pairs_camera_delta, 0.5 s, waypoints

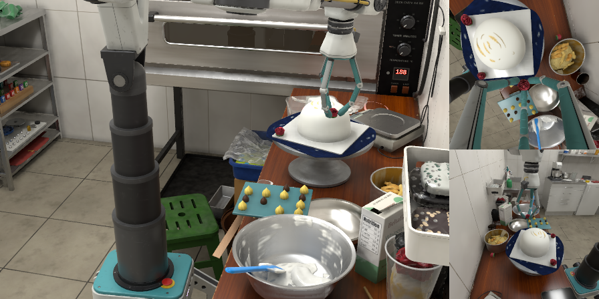R 271 -96 1467, 1 89 46, 37 42 -83, 22, tips 0 -18 200, 15 8 200, -15 9 200. Base. Camera 1628, -1 -89 -46

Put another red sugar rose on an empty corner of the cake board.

position x=+86 y=-58 z=+92 rotation rx=+0.1 ry=-0.4 rz=-0.8 grip=-14 thumb thumb_x=+0 thumb_y=+2 thumb_z=+0 index index_x=-4 index_y=-3 index_z=-1 middle middle_x=+5 middle_y=-2 middle_z=-1 | base forward=+0 left=+0 turn_left=+0.0
